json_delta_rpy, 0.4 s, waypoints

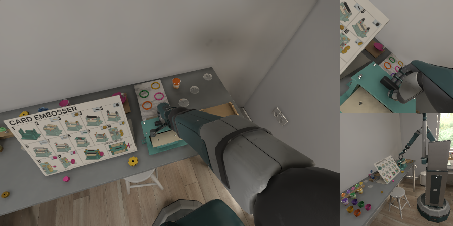R 91 551 1013, -4 5 -100, 15 99 4, 19, tips 15 30 124, 24 64 125, 7 64 126. Base. Head 64 58. Camera -30 235 1618, 23 48 -85, 90 -43 0

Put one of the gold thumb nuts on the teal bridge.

{"arm": {"position": {"x": -0.5, "y": -0.2, "z": 40.1}, "grip": 0.19, "thumb": {"thumb_x": -0.1, "thumb_y": -0.2, "thumb_z": 0.0}, "index": {"index_x": -0.3, "index_y": -0.7, "index_z": -0.6}, "middle": {"middle_x": 0.1, "middle_y": 0.0, "middle_z": 0.0}}, "head": {"pan": -0.1, "tilt": 0.0}}
